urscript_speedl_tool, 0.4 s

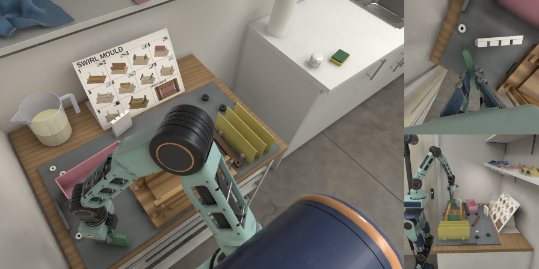R -223 958 275, 0 100 0, 13 0 99, 11. Base. Camera 1052, 6 82 57, 100 -8 0

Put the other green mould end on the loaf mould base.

speedl(in_tool([0.000, 0.004, -0.176, 0.01, 0.00, 0.01]), a=5)
rq_move(255)
set_base([0.000, 0.000, 0.000])
